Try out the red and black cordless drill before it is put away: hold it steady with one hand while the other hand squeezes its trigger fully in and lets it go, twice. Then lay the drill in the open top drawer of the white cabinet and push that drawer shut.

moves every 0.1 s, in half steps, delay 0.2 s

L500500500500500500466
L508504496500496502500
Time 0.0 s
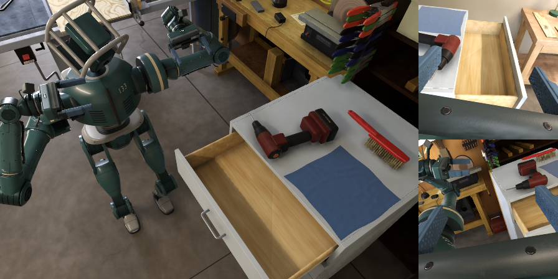C551 R407661423591507540540507408110e338724371 L488672480545530416411509456110e510712545

L519510491500492504500
L539518482503484510500
L560528472505476514500
L578538461505468518500
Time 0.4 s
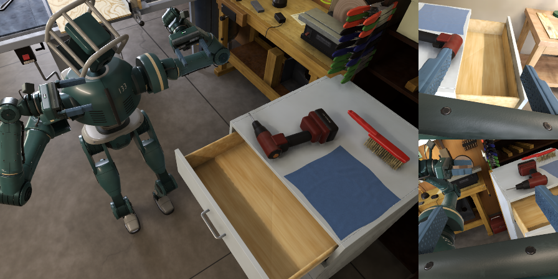C551 R407661423591507540540507408110e338724371 L493674478549532419413506450078e511713544

L591546454505462524500
L599548452506458526500
L603550452506456526500
L601550452505458524500
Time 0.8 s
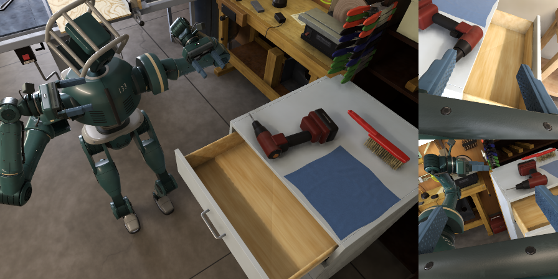C551 R407661423591507540540507408110e338724371 L512684468562545436429497429076e511713544

L599550452505458524500
L597550452505456524500
L597552450506456526500e481370477
L597552450506458526500e489382445
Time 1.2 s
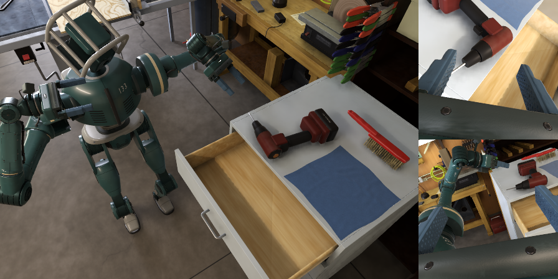C551 R407661423591507540540507408110e338724371 L533695458570559460456490411076e507695547

L597552448506458526500e495398416
L597550448506458526500e499416394
L593548448505458524500e506440377
L591548450505458524500
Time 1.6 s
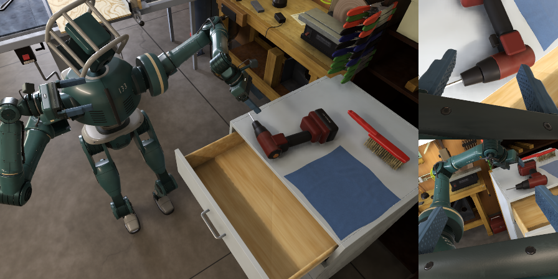C551 R407661423591507540540507408110e338724371 L553706448566574485488490401076e506673531

L585546451505460524500
L579542453503464522500
L568536460503470518500
L556530466503474514500
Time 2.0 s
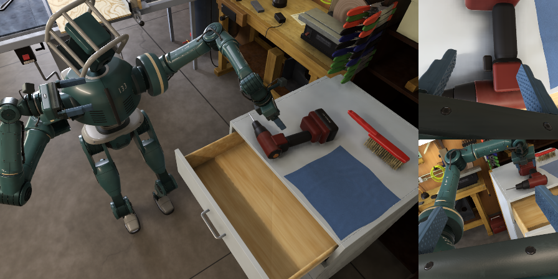C551 R407661422591507540540507408110e338723371 L572716439554584507519496402076e507669502

L542522471501480510500
L531516478500486508500
L515508487
L506504494
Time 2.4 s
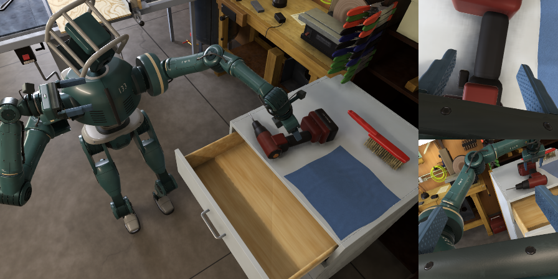C551 R407661422591507540540507408110e338723371 L581721434545588516534500406076e507678481

hold
hold
L506512502
L512526507
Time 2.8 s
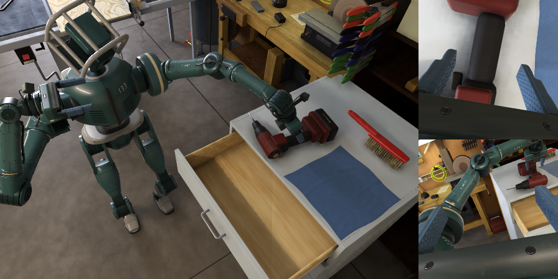C551 R407661423591507540540507408110e338723371 L582722433544588516535500406076e507679479

L523544511
L531554512
L531556512500498500500
L525548510
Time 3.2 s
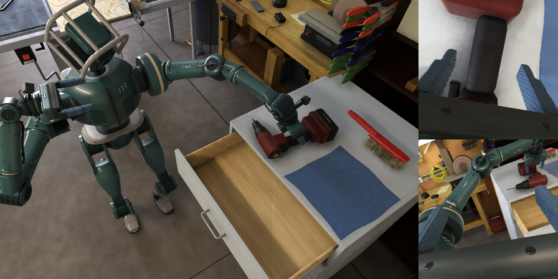C551 R407661423591507540540507408110e338724371 L586730435544588517535500406076e509684479

L516536507
L510520505e499506490
L504510502e495498490
hold
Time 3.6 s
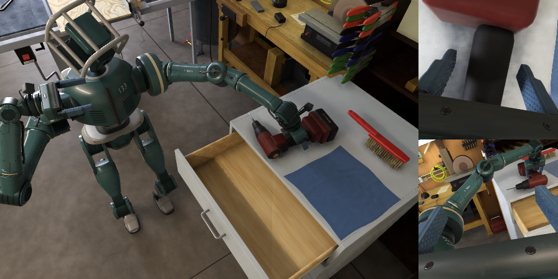C551 R407661423591507540540507408110e338724371 L590738437544588517535500406076e510688477

L500500500
L500500500500500500460
L500500500500500500460
L500500500500500500460
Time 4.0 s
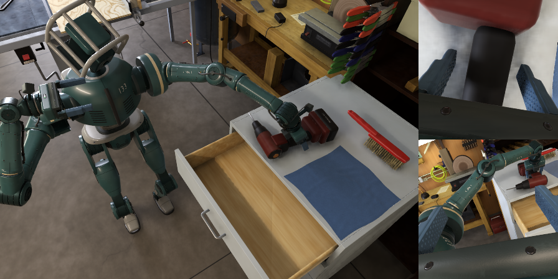C551 R407661423591507540540507408110e338723371 L591738437544588517535500406075e509688476

L500500500500500500460
L500500500500500500460
L500500500500500500460
L500500498498500500490
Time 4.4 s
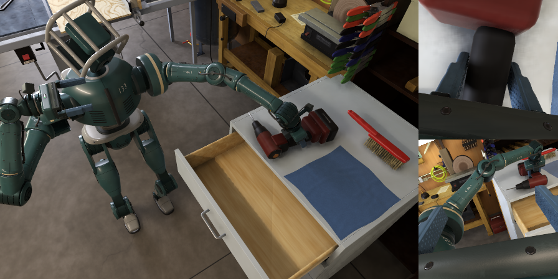C551 R407661423591507540540507408110e338724371 L590738437544588517535500406044e509688476

L500500498498500500490
L500500498498500500490
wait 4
R510504495500500500482 L500492498
R519510491 L500484498
R535518486500500498500 L500466498
R547524481500498496500 L498446498e498498498
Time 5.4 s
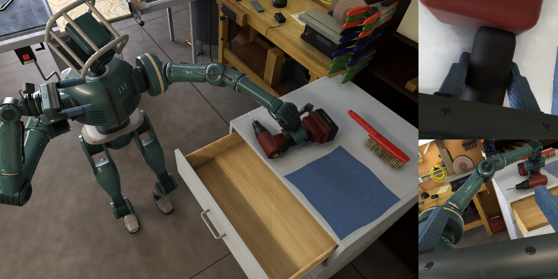C551 R409662422591508540540507408100e339725371 L591738437544588517535501407044e509688476

R561530476500498494500 L486428499500500502500e498496496
R568534472 L470420494500500506500e494494494
R574538469500500494500 L449426485497500512500e492482497
R572538469500500494500 L431438478495498518500e488474503
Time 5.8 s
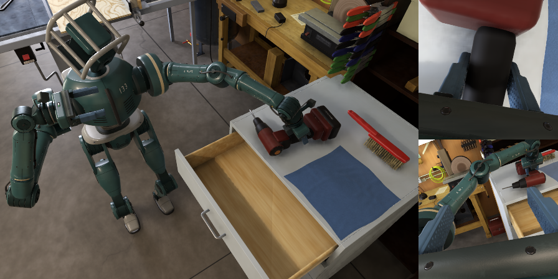C551 R419666418591506541541506409092e343730372 L590731436543589515535499406044e509688476

R572538469500500496500 L410446471493498524500e489468509
R572536469500498496500 L398448466492498527500e487466511
R574538469500498494500 L392452467490498529500e487470513
R574538469500500494500 L390454465490498531500e487474509
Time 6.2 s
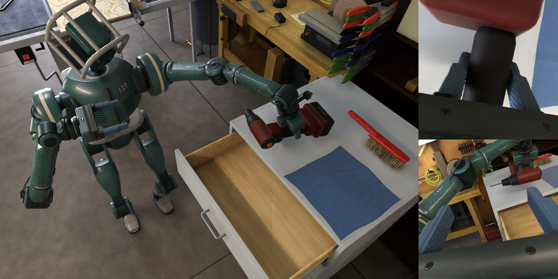C551 R435674412591502542542505409092e351738375 L578720431531594511537499407044e508683477

R572536471500500496500 L390460465488498533500e491480509
R572536471500500496500 L386466463488498535500e493486510
R574536469500498494500 L386478465486498539500e499494512
R576538469500498494500 L384484463485500541500e503494516
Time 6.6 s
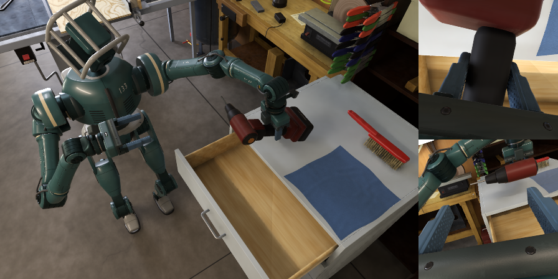C551 R453683404590499543543503410092e362745380 L553712422506600500540497409044e507678482

R574538471 L384490463485498543500e503498520
R571534474500500496500 L386490463485498543500e505504518
R563532474500500496500 L396490468486498539500e507506516
R555528479500500496500 L412490473488500535500e503500514
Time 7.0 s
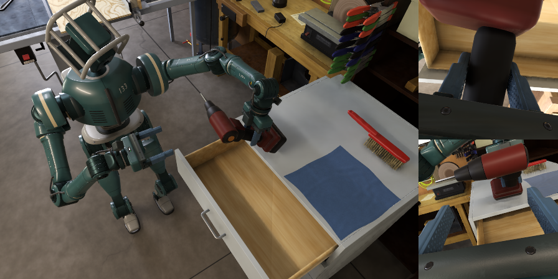C551 R470691398589496545545501411092e372748385 L530712414477596487544498410044e509678486

R539518486 L435490482494500526500e498498506
R523510491500500498500 L455490489497500518500e498502502
R508504496 L476488495
R502500498 L488488501500500504500
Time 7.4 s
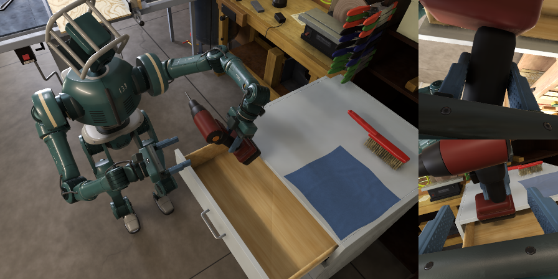C551 R481696393589494545545500411092e378748388 L514712408458588478545499411044e510679489

hold
hold
L498490502504500504500
L498490502
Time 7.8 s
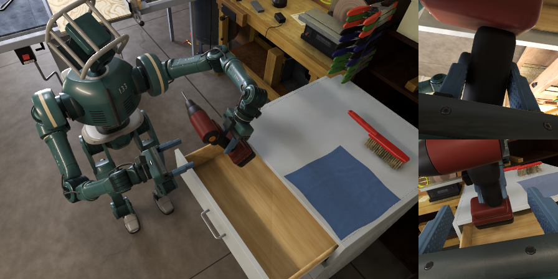C551 R482697393589493545545500411092e378747388 L512712407456587477545499411044e510679489

R494498502
R494496502
hold
hold
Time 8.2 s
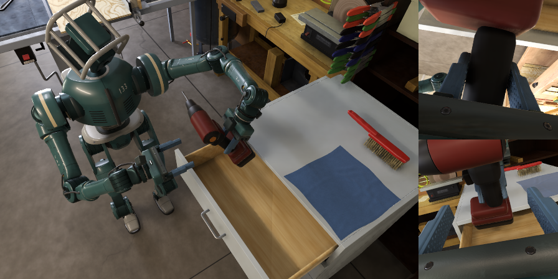C551 R482696393589493545545500411092e378748388 L512712407455587478545500411044e510679489

hold
R506498508
R521496515
R538492526500500498500
R550492535
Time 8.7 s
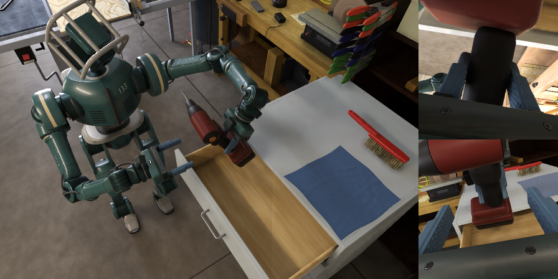C551 R483696394589493545545500411092e379747388 L512712407455587478545500411044e510679489

R558492538
R558492538
R560492536
R558492534
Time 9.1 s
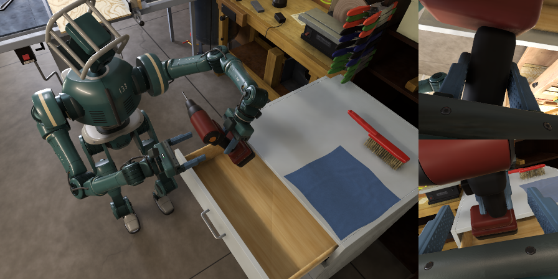C551 R494695400589493545545500411092e388743392 L512712407455587478545500411044e510679489

R552494531
R542494523
R527496516
R517498511
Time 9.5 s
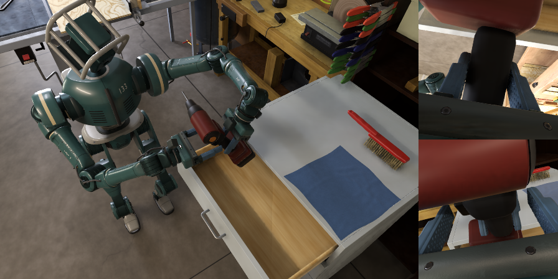C551 R505693406589493545545500411092e395739395 L512712407455587478545500411044e510679489

hold
R500498502
hold
R496498500500502500460
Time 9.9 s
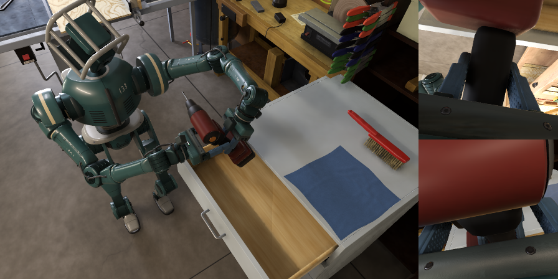C551 R510693409589493545545500411092e398736398 L512712407455587478545500411044e510679489

R498498500500502500460
R498498500500500500460
R498498502500500498464
L498490504
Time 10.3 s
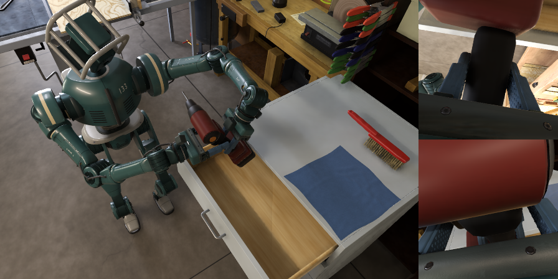C551 R510693409589493544544500410077e398737398 L512712407455587478545500411044e510679489

R496498502500500500500
hold
hold
hold
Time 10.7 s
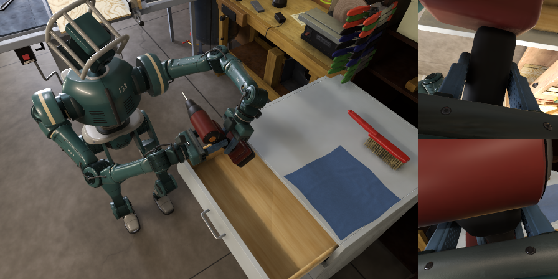C551 R510693408589492544544500410063e398737398 L512712407455587478545500411044e510679489

hold
R496498502500498500527
hold
R498498502500500500500
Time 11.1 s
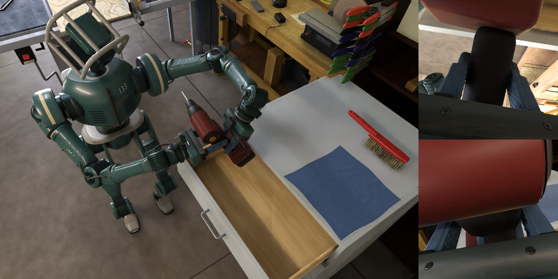C551 R510693408589492544544500410063e398737398 L512712407455587478545500411044e510679489

hold
hold
hold
R496498502500500500460
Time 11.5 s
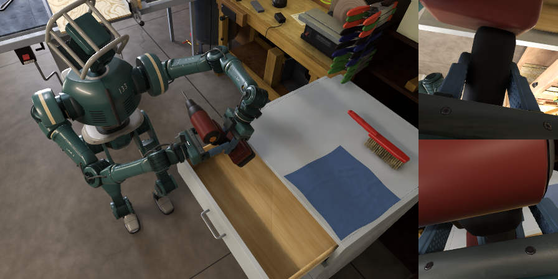C551 R510693409589492544545500410090e398737398 L512712407455587478545500411044e510679489

R496498502500500500460
R498498500500500500460
R498498500500500500467
hold
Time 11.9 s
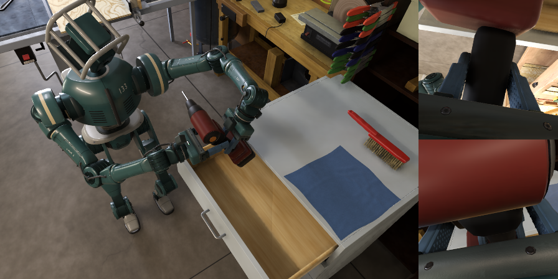C551 R510693409589493545545500411074e398737398 L512712407455587478545500411044e510679489

hold
hold
hold
R498498502500500500529
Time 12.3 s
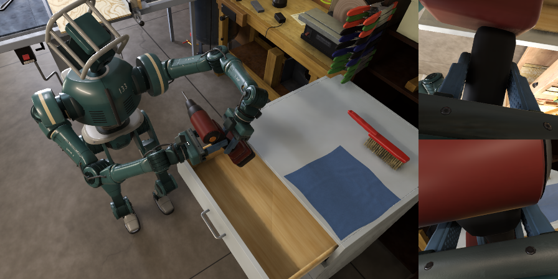C551 R510693408589493544544500410063e398737397 L512712407455587478545500411044e510679489

hold
R498500498
hold
hold
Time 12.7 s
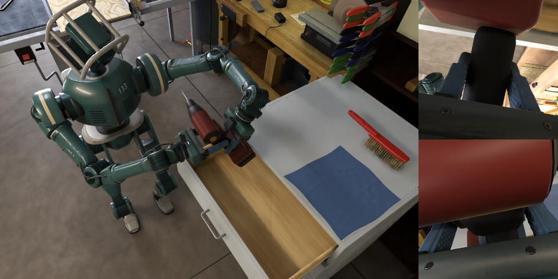C551 R510693409589493544545500410083e398737397 L512712407455587478545500411044e510679489

hold
hold
hold
hold
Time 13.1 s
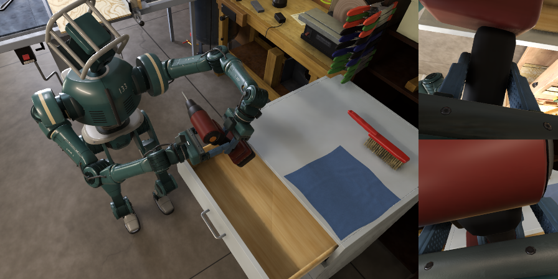C551 R510693409589493544544500410092e398737397 L512712407455587478545500411044e510679489

hold
hold
hold
hold
